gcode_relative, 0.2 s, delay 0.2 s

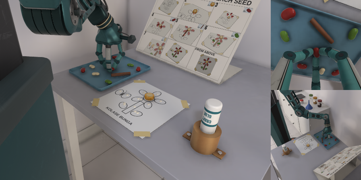R 525 -59 21, 0 0 -100, -56 83 0, 17, tips 0 -16 152, 15 9 152, -14 8 152. Base. Camera -205 -182 366, 85 3 -52, 5 -100 3

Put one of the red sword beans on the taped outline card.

G91 G1 X-10.5 Y-8.3 Z22.9 A-1.0 B-5.9 C-2.8 S1.8
